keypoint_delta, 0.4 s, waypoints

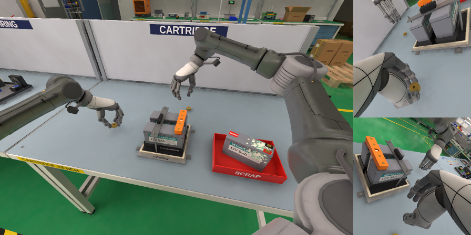R 35 360 608, -1 100 -1, -92 -1 -40, 35, tips 14 25 134, 25 76 136, 7 77 136, -11 77 132. L -280 438 488, 0 100 0, -84 0 -55, 16, tips 16 -34 134, 25 -68 135, 7 -65 135, -11 -62 132. Base. Head -24 39. Camera 484, 0 63 77, 100 0 0

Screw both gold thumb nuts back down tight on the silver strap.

R531557554499500510508501493t500500500m500500500r500500500 L500500500513500508487500492t499478492i498514495m500506498r500499500 B500500500 E501500
